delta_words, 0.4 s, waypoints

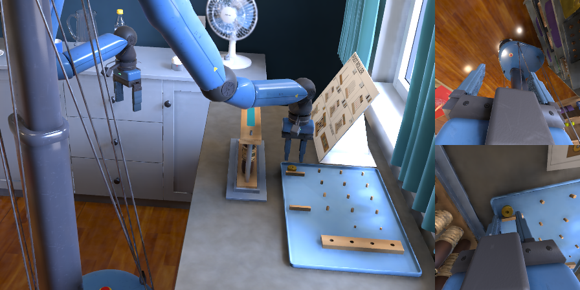R 277 772 1398, 0 100 -1, 100 0 -8, 35. L -273 687 1575, 0 100 0, 68 0 -73, 94. Base. Camera 832, 2 47 88, 100 -4 0

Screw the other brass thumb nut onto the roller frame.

R left 1 down 21 tipaway 0 L right 0 B500500500
